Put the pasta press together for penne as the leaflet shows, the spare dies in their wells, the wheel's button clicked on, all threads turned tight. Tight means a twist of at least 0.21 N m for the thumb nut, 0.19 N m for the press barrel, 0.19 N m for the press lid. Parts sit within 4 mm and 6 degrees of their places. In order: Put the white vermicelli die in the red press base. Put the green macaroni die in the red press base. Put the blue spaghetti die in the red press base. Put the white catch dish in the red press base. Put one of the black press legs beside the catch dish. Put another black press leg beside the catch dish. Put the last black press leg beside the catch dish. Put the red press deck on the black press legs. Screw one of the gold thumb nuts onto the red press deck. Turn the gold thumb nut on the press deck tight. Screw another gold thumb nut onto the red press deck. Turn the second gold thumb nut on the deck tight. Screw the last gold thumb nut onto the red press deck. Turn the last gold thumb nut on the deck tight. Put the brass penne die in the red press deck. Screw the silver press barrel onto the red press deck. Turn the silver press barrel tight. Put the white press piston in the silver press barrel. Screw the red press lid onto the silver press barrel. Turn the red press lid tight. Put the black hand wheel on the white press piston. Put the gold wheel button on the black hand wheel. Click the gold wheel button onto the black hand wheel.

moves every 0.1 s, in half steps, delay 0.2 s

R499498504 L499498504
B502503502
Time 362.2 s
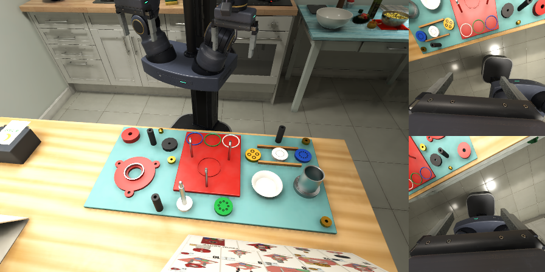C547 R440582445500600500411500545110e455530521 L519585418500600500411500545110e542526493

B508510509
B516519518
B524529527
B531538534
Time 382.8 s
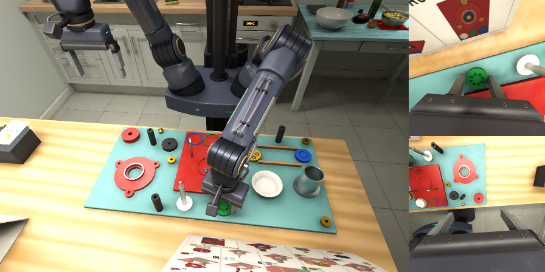C547 R426581382500600500401500511110e430526461 L509652319500600500411500546051e548564381

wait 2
L500484502500504500500e508500500
L501466504500506500500
L501442506500508500500
L499424514500510500500
L497408526500512500500
L499404538500510500500
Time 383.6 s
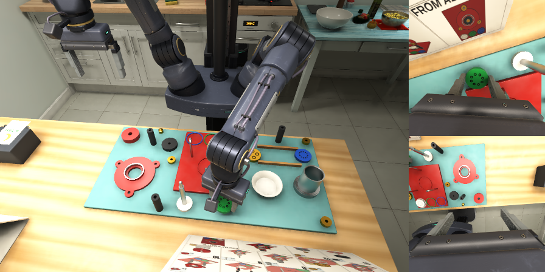C547 R426581382500600500401500511110e430526461 L508643320500600500414500551051e550560383

L496408554500510500500
L494418570500512500500
L493438586500512500500
L493456597500510500500
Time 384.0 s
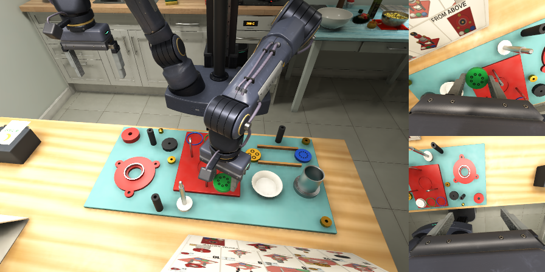C547 R426581382500600500401500511110e430526461 L507624329500600499418501557051e554547392

L491476606502510500500
L492494604502510500500
L490512604502510500500
L490528602500510500500
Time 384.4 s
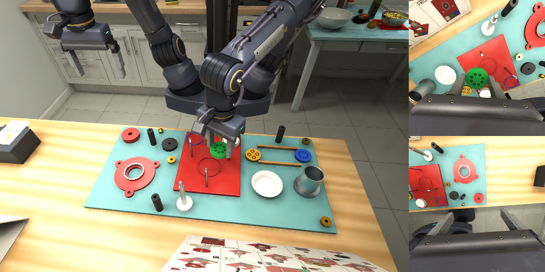C547 R426581382500600500401500511110e430526460 L506617349500600499423500564051e560536404

L491542598500512500500
L494554593500512500500
L494568580502510500500
L495578568502510500500
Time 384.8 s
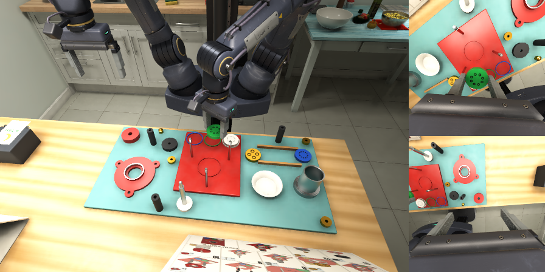C547 R426581382500600500401500511110e430526460 L503623369500600499428501570051e562532411

L497576544500510500500
L499570528500512500500
L500552512500510500500
L501532504500508500500
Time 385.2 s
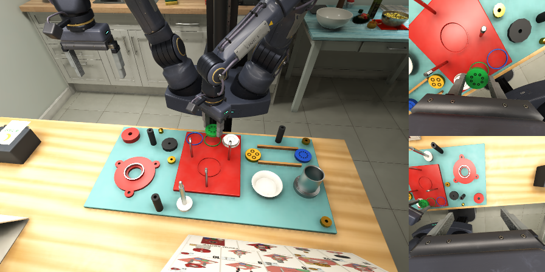C547 R426581382500600500401500511110e430526460 L502639381500600500434501575051e557534408

L502518502
L502508502500502502500
hold
L502500500500502500500
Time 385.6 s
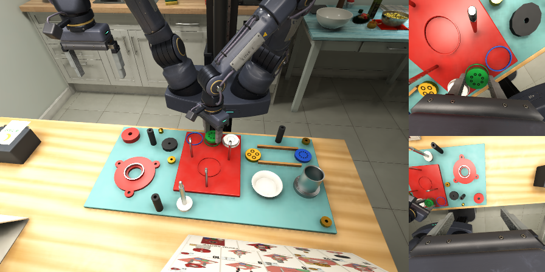C547 R426581382500600500401500511110e430526460 L502646382500600500437500578051e556535406

hold
hold
L502500502
L502502502
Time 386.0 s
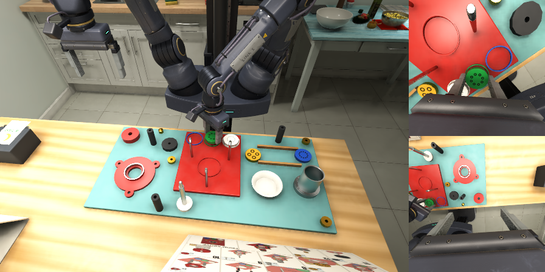C547 R426581382500600500401500511110e430526460 L502646382500600500438500579051e556535406

L502506500
L500510500
L500508502
L502504502500500500512
hold
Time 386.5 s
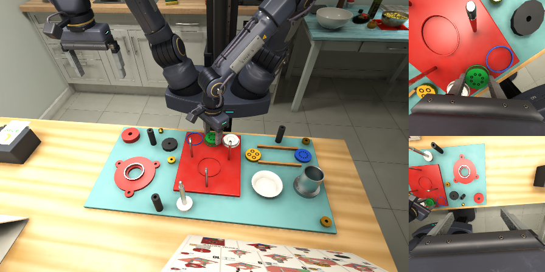C547 R426581382500600500401500511110e430526460 L502648382500600500438500579051e554536405

hold
hold
hold
hold
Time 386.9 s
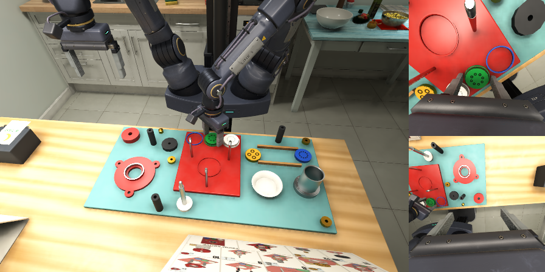C547 R426581382500600500401500511110e430526460 L502648382500600500438500579063e555536405

L502478502500492500500
L508458500500486500500
L538452493500482502500
L574464484500480500506
L602476477500478500500
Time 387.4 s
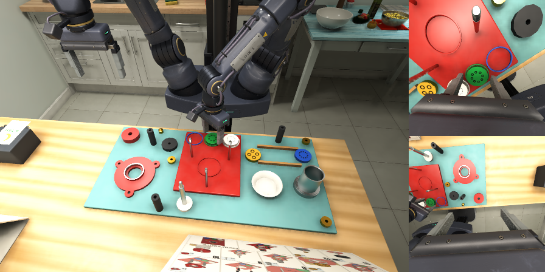C547 R426581382500600500401500511110e430526460 L503643382500600500433500575063e559533409

L611486475500478500500
L613492475500478500500
L612496477500478500500
L615500476500478500500
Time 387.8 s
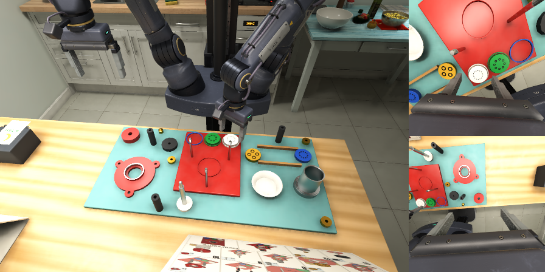C547 R426581382500600500401500511110e430526460 L524639377500600500423500563069e572530416

L611504475500480498500
L613506473500478498500
L611506475498478500500
L613508475498478500500
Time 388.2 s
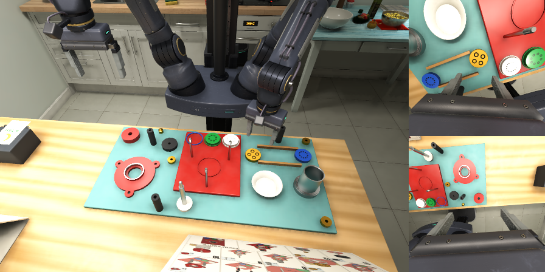C547 R427581382500600500401500511110e430526460 L547639371500600500414500550069e581530422

L609512474500480498500
L596516478500478498500
L576518484500478500500
L547520491498480500500
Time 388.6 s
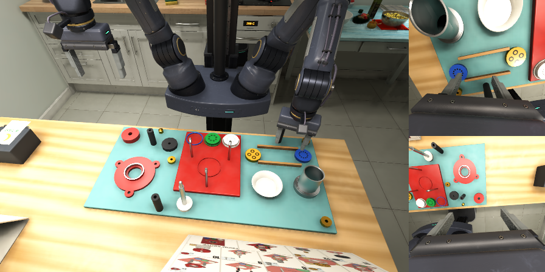C547 R427581382500600500401500511110e430526460 L568641366500600500407500538069e586531423

L521520496498484500500
L504516501500490498500
L500510502500494498500
hold
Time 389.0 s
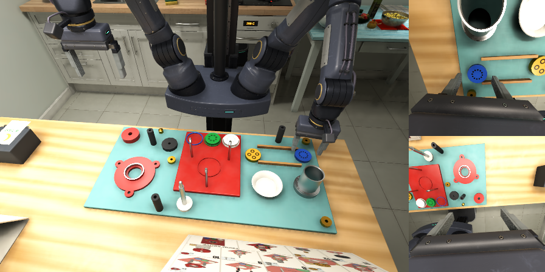C547 R427581382500600500401500511110e430526460 L579646364500600500403500523069e588533420

hold
hold
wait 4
L497508504
L497516504
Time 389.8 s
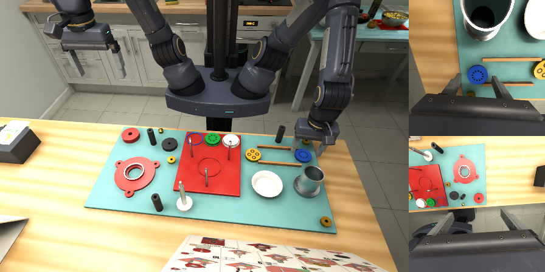C547 R427581382500600500401500511110e430526460 L579647364500600500402500522069e587533419

L497520504
L500520502
L500514502
L502506500
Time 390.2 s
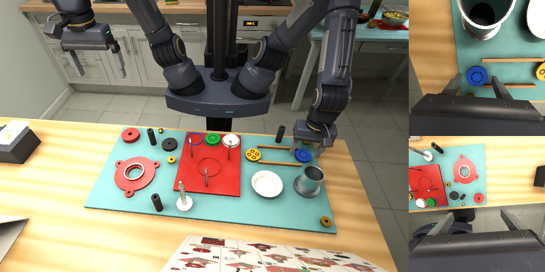C547 R427581382500600500401500511110e430526460 L578650364500600500402500522069e587534416

hold
L500500502
L500500502500500500471
hold
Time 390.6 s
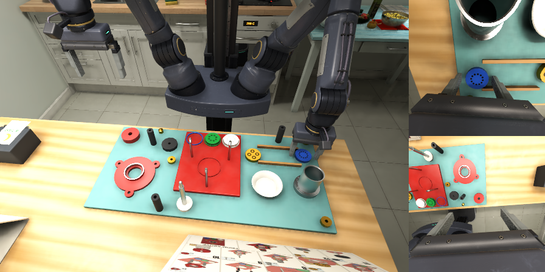C547 R427581382500600500401500511110e430526460 L578652364500600500402500522069e587535416

hold
hold
hold
hold
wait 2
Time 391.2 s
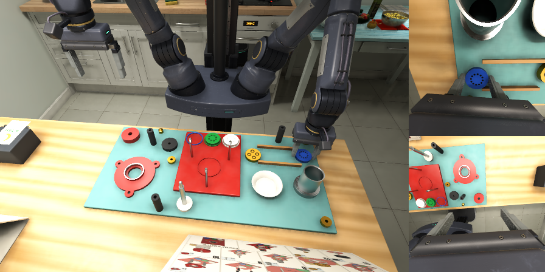C547 R427581382500600500401500511110e430526460 L578652364500600500402500522052e587535416

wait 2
L500482502500506502500
L498466502500510502500
L485446505500514500500
L468436508500516500500
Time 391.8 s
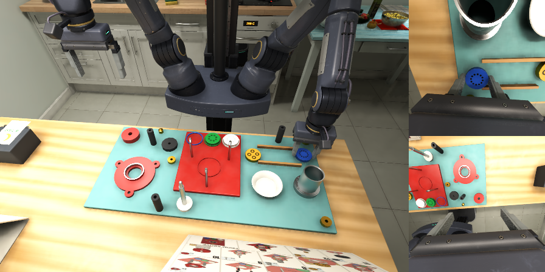C547 R427581382500600500401500511110e430526460 L578649364500600500403500525052e588534418

L442436515500516500500
L419448519500516500500
L404460522500516500500
R500500502 L400470523500516500500
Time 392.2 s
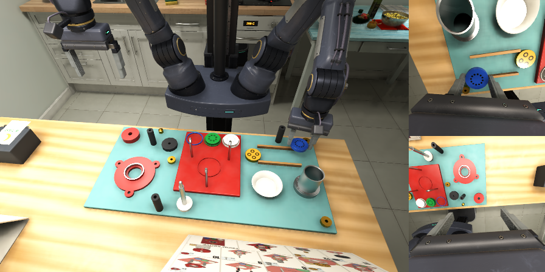C547 R427581382500600500401500511110e430526460 L567636366500600500407500536052e586529426

L397476525500516500500
L399482525500516500500
L397488525500518500500e478502477
L395492526500518502500
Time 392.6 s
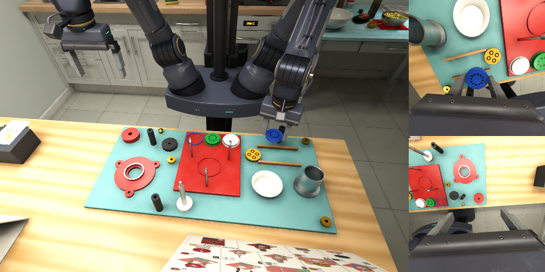C547 R426581382500600500401500511110e430526460 L549632370501600500411501545052e582528426

L395496524502516502500
L393498524500516502500
L398502523500516500500
L395506524500516500500
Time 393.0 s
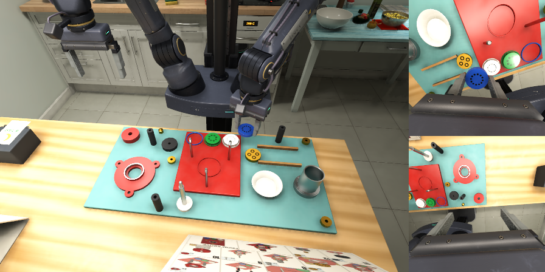C547 R426581382500600500401500511110e430526460 L527630375500600500417500556052e576529421

L397510525500516502500
L399516525500516502500
L402526524500516500500
L408534523500516500500
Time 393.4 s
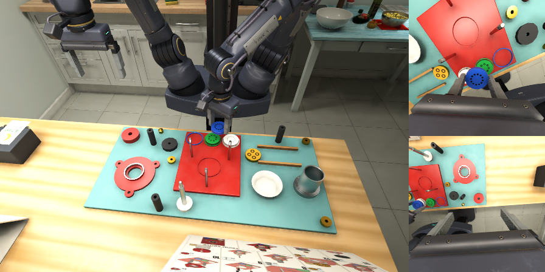C547 R426581382500600500401500511110e430526460 L502633381500600500425500566052e561532411

L427542518500518502500
L453546511500516502500
L476542506500514502500
L493532503500512502500
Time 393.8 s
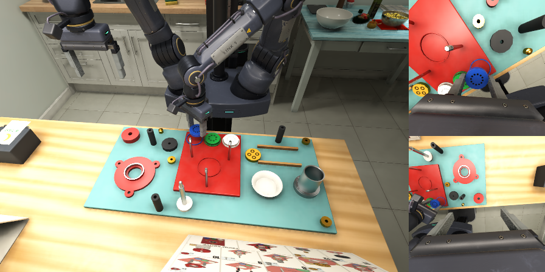C547 R426581382500600500401500511110e430526460 L486641384501600500434500575052e547537405

L502518502500508500500
L502508502500504500500
L502502502500502500500
hold
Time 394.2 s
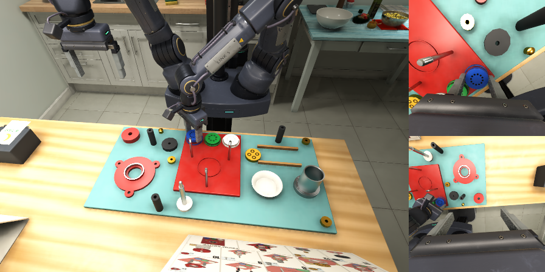C547 R426581382500600500401500511110e430526460 L485646384500600500439500579052e544539403

hold
hold
hold
L504498501
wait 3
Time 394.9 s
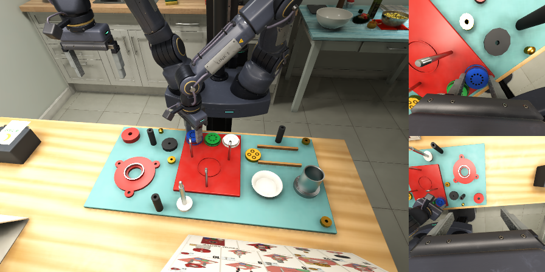C547 R426581382500600500401500511110e430526460 L485646384500600500439500579052e544539402

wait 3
L504500501
L506502499
L506506499
L502510500
L502508502
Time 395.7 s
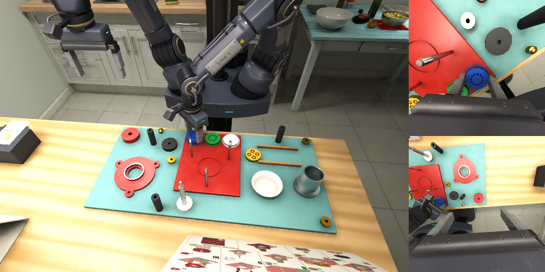C547 R426581382500600500401500511110e430526460 L486647384500600500439500579052e545540402

L500504502500500500511
hold
hold
hold
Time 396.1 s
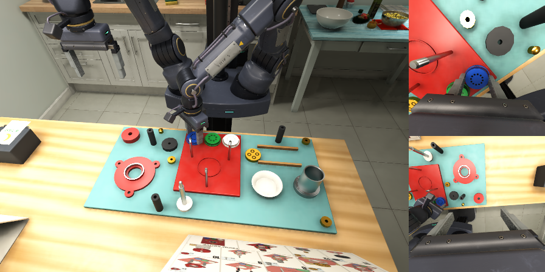C547 R426581382500600500401500511110e430526460 L486649384500600500439500579052e544540402

hold
hold
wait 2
L502480502
L504458501
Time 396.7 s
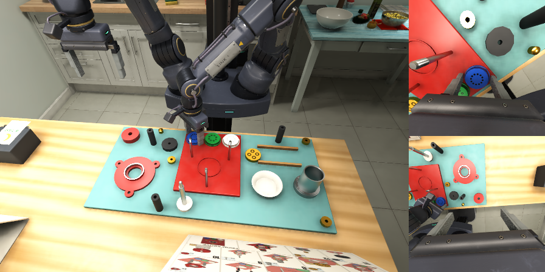C547 R426581382500600500401500511110e430526460 L486649384500600500439500579063e544540402

L511434494498502502500
L521420486
L538420471
L553428457502500500540
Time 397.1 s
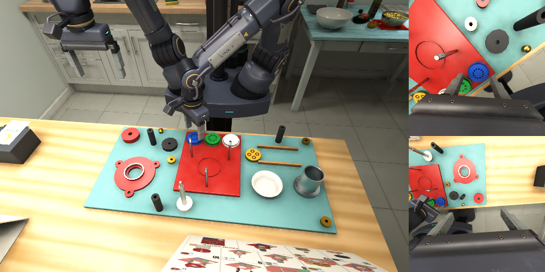C547 R426581382500600500401500511110e430526460 L488637383500600499440500580063e550536406

L568444446500500498540
L573456441500502498540
L578468436500502500538
L578476434
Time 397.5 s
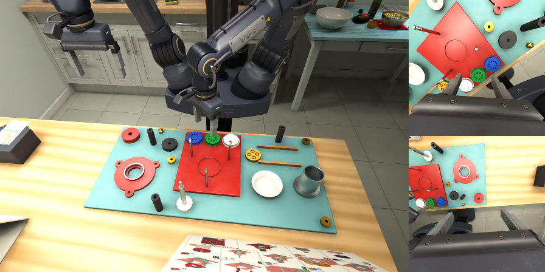C547 R426581382500600500401500511110e430526460 L498625373500600500440500580076e559533409

L580486436
L580494434
L582504433
L580512434
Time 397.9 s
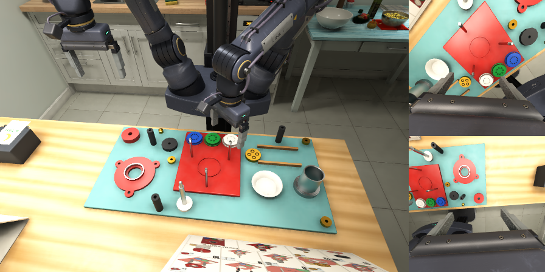C547 R426581382500600500401500511110e430526460 L517621358500600500440500580107e570534409

L575522437498502500500
L573532437
L568548442
L560560453e518538461
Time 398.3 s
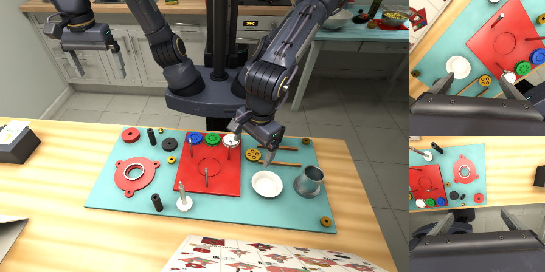C547 R426581382500600500401500511110e430526460 L533625344500600500441500581107e574538404

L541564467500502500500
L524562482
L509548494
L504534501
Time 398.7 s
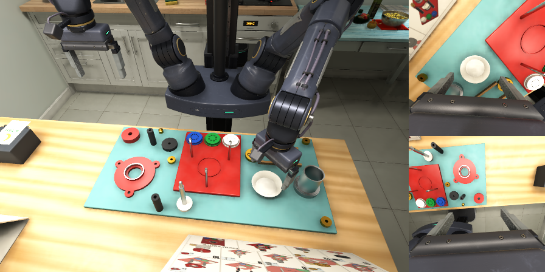C547 R427581382500600500401500511110e430527460 L542638336500600500442500581107e577545397

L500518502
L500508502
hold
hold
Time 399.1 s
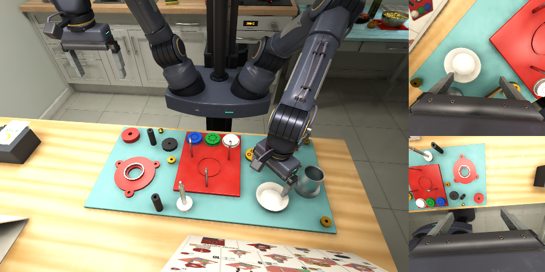C547 R426581382500600500401500511110e430526460 L542644336500600500442500581107e577547395

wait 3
L500498502
hold
hold
L501486494
L503476482500500498500
L505472462
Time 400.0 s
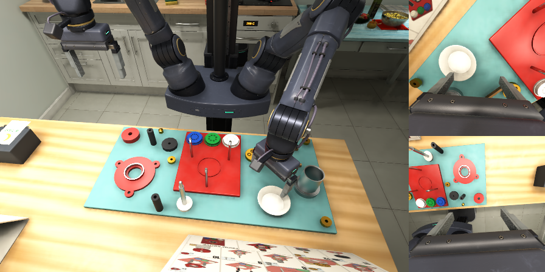C547 R426581382500600500401500511110e430526460 L542643335500600500442500581107e577547395

L508480447
L508498447
L508514459
L504520478
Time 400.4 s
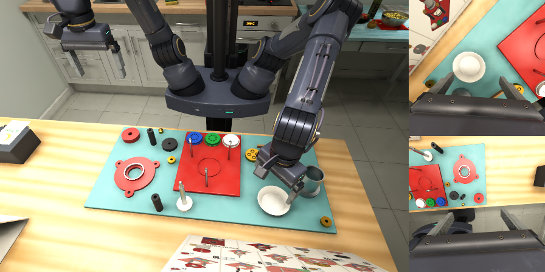C547 R426581382500600500401500511110e430526460 L544639325500600500442500581107e575551391

L503518493
L502512500
L502508502
hold
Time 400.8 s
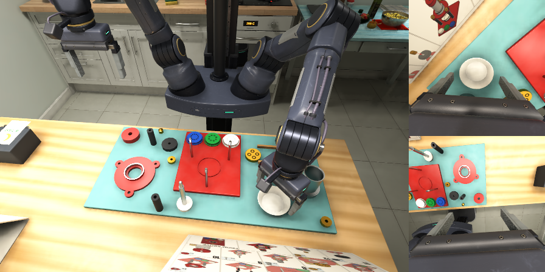C547 R426581382500600500401500511110e430526461 L544643322501600500442500581107e574554388

hold
hold
L502510500
L502520500
L502528502
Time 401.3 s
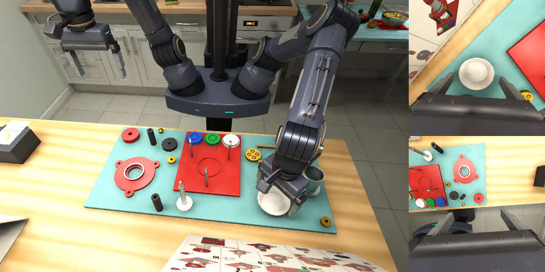C547 R426581382500600500401500511110e430526460 L544644322501600500442500581107e574554388

L500526502
L500518502
L502510502
hold
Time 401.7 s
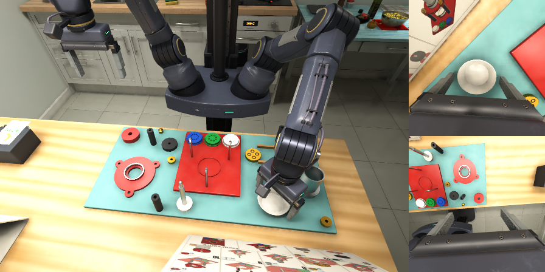C547 R426581382500600500401500511110e430526460 L544649322501600500442500581107e574556386

hold
L500498502500500500470
hold
hold
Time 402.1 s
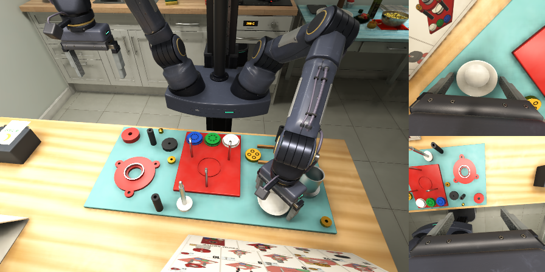C547 R426581382500600500401500511110e430526460 L545650322501600500442500581107e574557386

hold
hold
hold
hold
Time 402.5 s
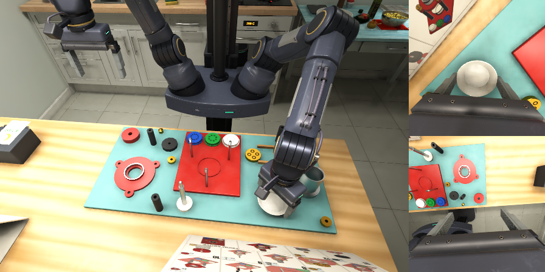C547 R426581382500600500401500511110e430526460 L544650322501600500442500581090e574557386

hold
L500484502500502502500
L497470504500504502500
L481460515498506500500
L460460529500508500500
L439468543500508500500
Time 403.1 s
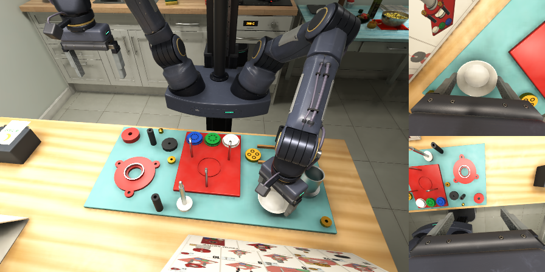C547 R427581382500600500401500511110e430526461 L543646323500600500444500583090e574554388

L425478552500508500500
L417486557500508500500
L417490557500508500500
L417494559500508500500
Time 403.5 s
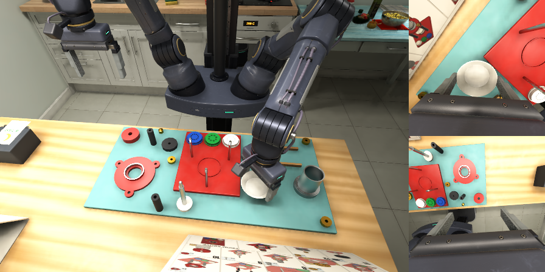C547 R426581382500600500401500511110e430526460 L530641331500600500448501586090e570550391

L417494559500508500500
L417498557502508500500
L417502557502508500500
L429508551500506500500e466502497
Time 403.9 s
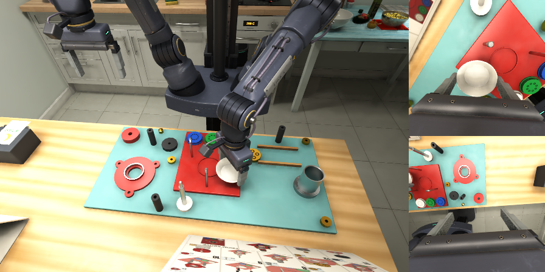C547 R426581382500600500401500511110e430526460 L511640345500600500454500589090e561546394

L443510540500506502500
L469516522500506502500
L487520512500506500500
L499516504500504500500
